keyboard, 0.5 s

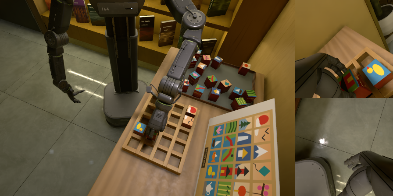R -446 1059 765, 63 61 48, -40 78 -48, 81, tips 13 -10 103, 18 89 104, 3 90 105, -11 90 102, -24 88 86. L 52 654 315, -1 100 1, 39 -1 92, 39, tips 12 -13 104, 20 -64 105, 5 -65 105, -9 -35 47, -18 -35 43. Base. Camera 1608, 4 81 59, 100 -4 0

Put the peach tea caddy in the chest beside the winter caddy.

L> w1 x15
